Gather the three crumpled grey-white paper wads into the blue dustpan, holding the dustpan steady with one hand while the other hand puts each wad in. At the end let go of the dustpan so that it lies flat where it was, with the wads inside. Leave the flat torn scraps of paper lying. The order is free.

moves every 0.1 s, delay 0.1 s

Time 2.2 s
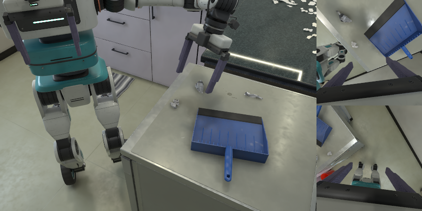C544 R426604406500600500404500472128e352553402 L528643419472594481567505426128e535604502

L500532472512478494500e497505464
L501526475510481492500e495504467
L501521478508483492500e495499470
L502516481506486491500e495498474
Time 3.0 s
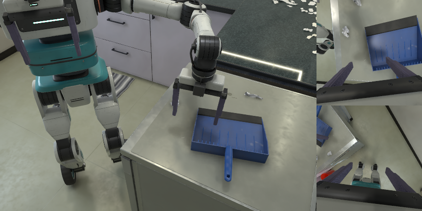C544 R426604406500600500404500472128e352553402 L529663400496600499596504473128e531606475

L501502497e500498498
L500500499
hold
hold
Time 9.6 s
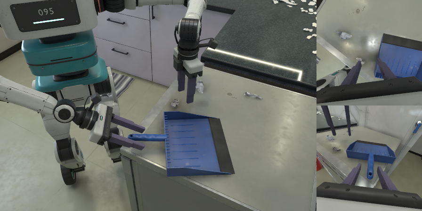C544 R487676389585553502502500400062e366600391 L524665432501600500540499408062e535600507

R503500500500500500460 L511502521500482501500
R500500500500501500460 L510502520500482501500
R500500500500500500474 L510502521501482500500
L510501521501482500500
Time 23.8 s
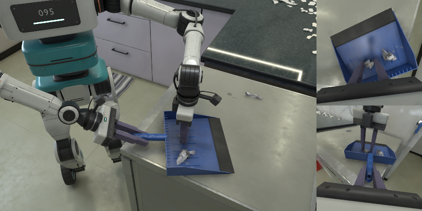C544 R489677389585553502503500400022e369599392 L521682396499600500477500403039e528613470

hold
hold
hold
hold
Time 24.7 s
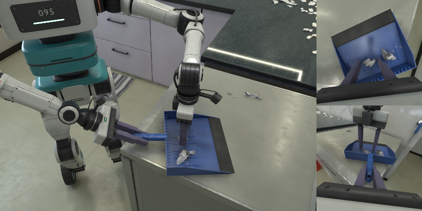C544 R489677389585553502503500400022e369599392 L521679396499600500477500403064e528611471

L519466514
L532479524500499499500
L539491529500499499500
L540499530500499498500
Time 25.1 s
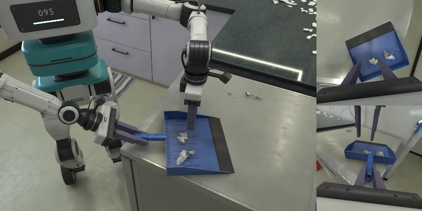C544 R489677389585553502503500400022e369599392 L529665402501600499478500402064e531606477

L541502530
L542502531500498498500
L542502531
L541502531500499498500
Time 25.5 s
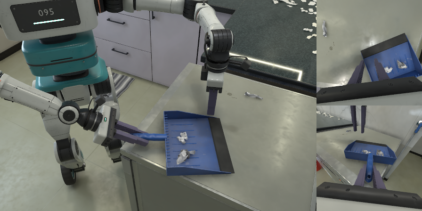C544 R489677389585553502503500400022e369599392 L547665415503600499480500402039e534604490

L541502531500499498500
L542502531500498498500
L542502531500498498500
L541502531500499498500
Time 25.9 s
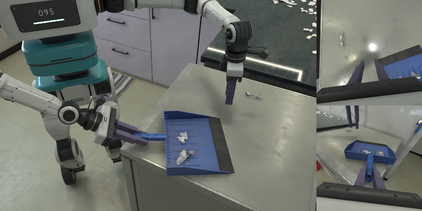C544 R489677389585553502503500400022e369599392 L566665429505600499482500402039e535603499

L541502531500499498500
L541502530500499497500
L539501529500499497500
L537501527
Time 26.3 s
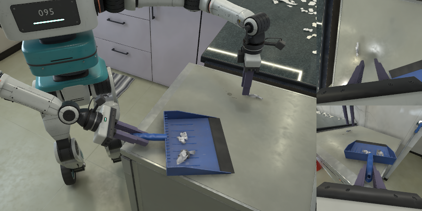C544 R489677389585553502503500400022e369599392 L584666442508600499483500401039e535602504

L529501521500499498500
L519501514
L509500507500499499500
hold
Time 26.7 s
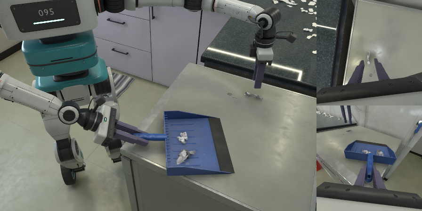C544 R489677389585553502503500400022e369599392 L597667452510600498484500401039e535602503

hold
L500500500
hold
L501505500
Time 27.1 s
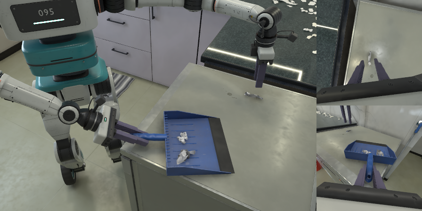C544 R489677389585553502503500400022e369599392 L598667452510599498485500401039e535602503

L502515499
L501525499
L501532499
L501531500500500499500
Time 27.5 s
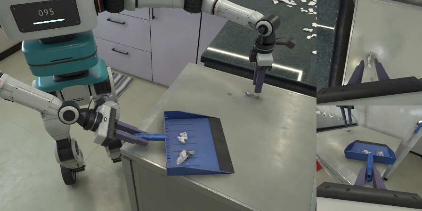C544 R489677389585553502503500400022e369600392 L598675452510599499485500401039e535603502

L501525500e500503497
L500516500
hold
L500501500
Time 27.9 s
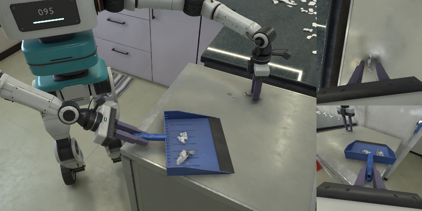C544 R489677389585553502503500400022e369599392 L598684452511599499485500401039e535605500

hold
L500499500500500500468
hold
L500500500
hold
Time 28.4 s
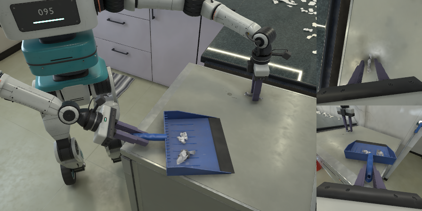C544 R489677389585553502503500400022e369599392 L598684452511599499485500401029e535605501

hold
hold
hold
hold
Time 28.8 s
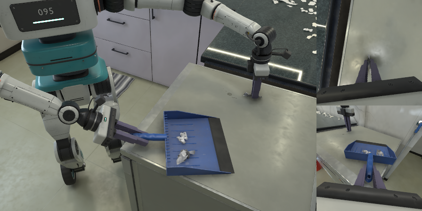C544 R489677389585553502503500400022e369599392 L598684452511599499485500401010e535605501

hold
L500492500
L500480500
L500466499
L497457498
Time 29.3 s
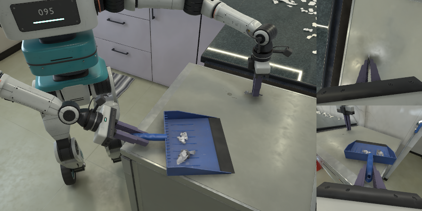C544 R489677389585553502503500400022e369599392 L598680452511599499485500401009e535604501

L486459491500500501500
L474467482500499502500
L465481476
L460493473501498502500
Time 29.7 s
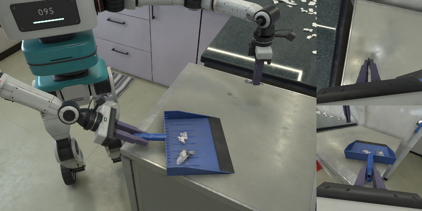C544 R489677389585553502503500400022e369599392 L592663447510600498485500401009e535600504

L457500471
L456501470500499503500
L457500471500498503500
L457500471500498503500
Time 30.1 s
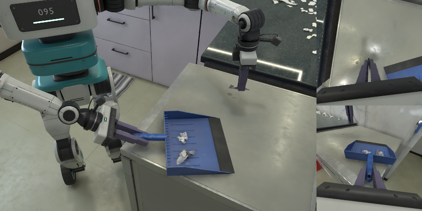C544 R489677389585553502503500400022e369599392 L574661435508600499488500401009e535601502

L457500470500499503500
L456500471500499503500
L457500471500499502500e499502480
L457501471500498502500e498502477
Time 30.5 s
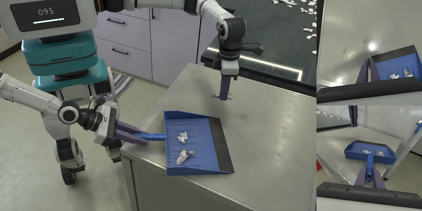C544 R489677389585553502503500400022e369599392 L555661422504600500490500400009e535603495

L458502471500498503500e497503474
L459507472
L467521478500499502500
L478534485
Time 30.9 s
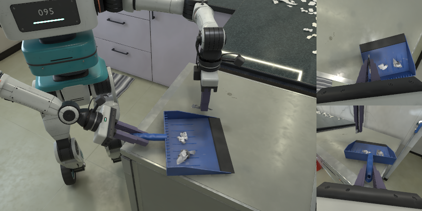C544 R489677389585553502503500400022e369600392 L536662410502600500493500400009e533604484

L490540493
L497538498
L500529500
L501519500499500500518
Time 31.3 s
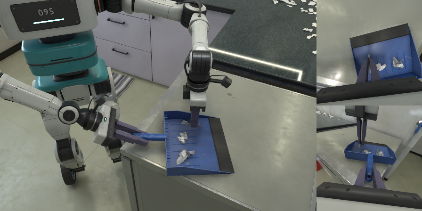C544 R489677389585553502503500400022e369599392 L530676406501600501493501400009e532610480

L501510500
L500504501500500500500
hold
hold
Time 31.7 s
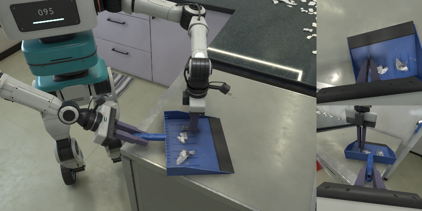C544 R489677389585553502503500400022e369599392 L530683406500600500494500400009e532611481

hold
hold
hold
R500500500500500500540 L501491500
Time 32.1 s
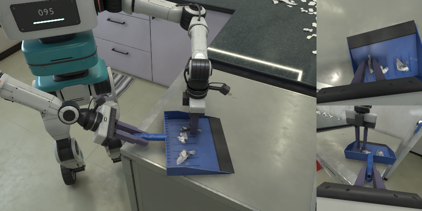C544 R489677389585553502503500400022e369599392 L530683406500600500493500400027e532611481

L500482500
L500472500
L498466502500500500513
L492465510500498500500
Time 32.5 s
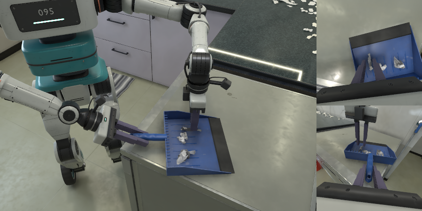C544 R489677389585553502503500400036e369599392 L530676406500600500493500400027e532609481

L484470518500497500500
L479482524501496500500
R498499500 L478494526501495501500
R491496499 L482500521501496501500
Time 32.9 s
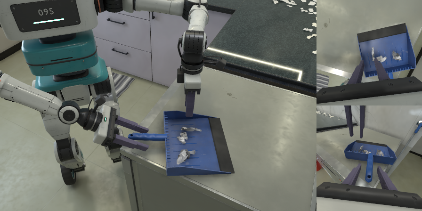C544 R489677389585553502503500400062e369599392 L524664413501600500498500400040e534605487

R482492499 L487500514500498501500
R470487499 L493500507
R460483499
R457482499
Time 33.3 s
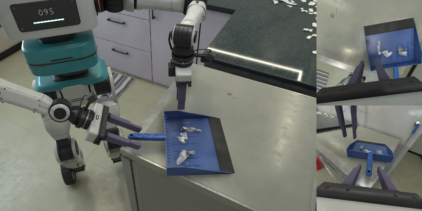C544 R481673389585553502502500400062e358600389 L518663420500600500501500400040e534604493

R460483500
R469487501
R479491500
R490496500
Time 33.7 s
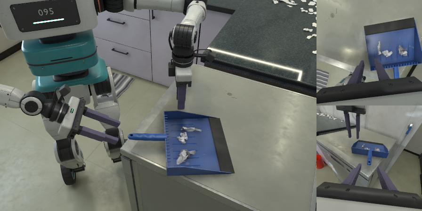C544 R464666388585553502502500400062e340596387 L518663420500600500501500400040e534604493

R497499501
hold
hold
L499511501500499500500
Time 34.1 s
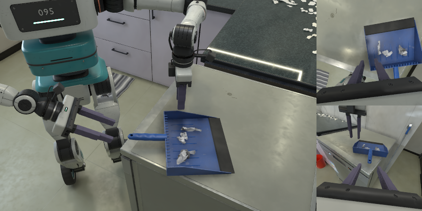C544 R461665388585553502503500400062e338594388 L518664420500600500501500400040e534604493

L499522501
L500529501
L500532501
L500528501
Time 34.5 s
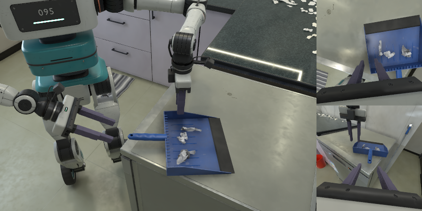C544 R461665389585553502503500400062e338593388 L518672420500600500502500400040e534606493

L500521500
L500511500
hold
hold
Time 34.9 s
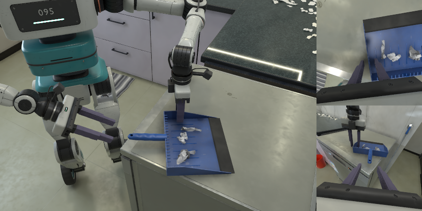C544 R461665389585553502503500400062e338593388 L518681420500600500502500400040e534609493

L500500500500499500460
hold
hold
hold
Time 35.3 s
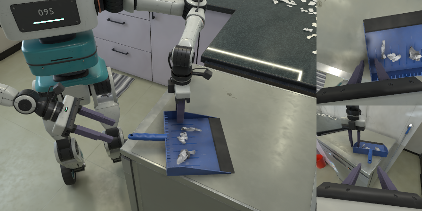C544 R461665389585553502503500400062e338593388 L518681420500600500503500400040e534609493

hold
hold
hold
hold
L500492499500498500500
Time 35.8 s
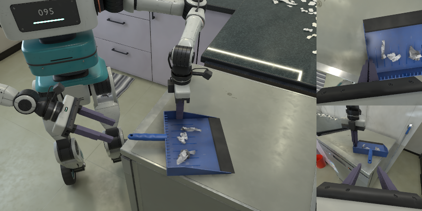C544 R461665389585553502503500400062e338593388 L518681420500600500503500400002e534608494

L500486499501495500500
L498489496500490500500
L498495495499485499500
L499498494498482499500
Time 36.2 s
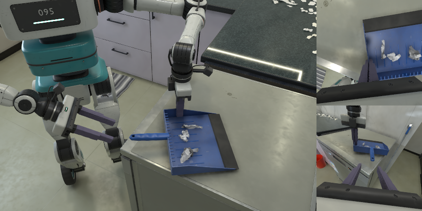C544 R461665389585553502503500400062e338593388 L518678420500600502511502401002e534608492

L499499493498482500500e500497497
L499499492498482500500
L501499491498482499500
L502499490499482499500
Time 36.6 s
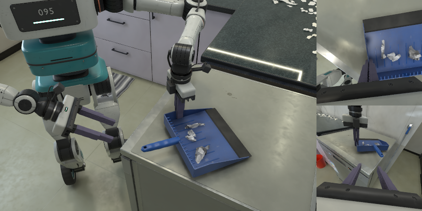C544 R461665389585553502503500400062e338593388 L517677417500600501539501408002e534608490

L503499490499482500500
L504499489499482500500
L505499488498482499500
L506499487498482498500
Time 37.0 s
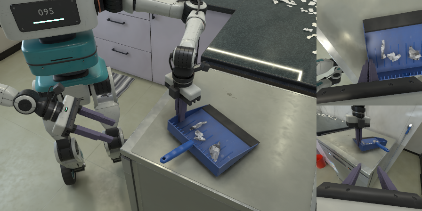C544 R461665388585553502503500400062e338593388 L518677413499600501563501423002e533609486

L508499486499482499500
L510499486499483499500
L511499486499482499500
L512499486499482499500
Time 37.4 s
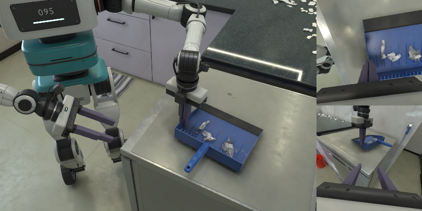C544 R461665388585553502503500400062e338593388 L522677407500600500582500443002e532610481

L513499486499482499500
L514500487499483498500
L512501488500486498500
L508506492500491499500
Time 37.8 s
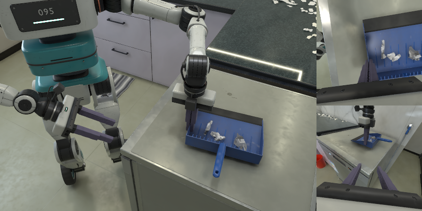C544 R461665388585553502503500400062e338593388 L527677401500600500595500468002e530611476

L504511496499496499500
L502508499
L500502500
L499500500500500500500
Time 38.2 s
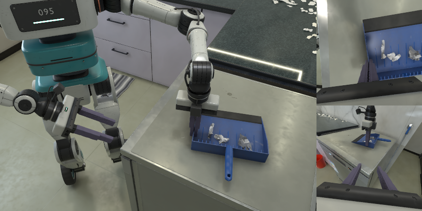C544 R461665389585553502503500400062e338593388 L530681398500600500597500477002e529613474

hold
hold
L500500500501500500532
hold
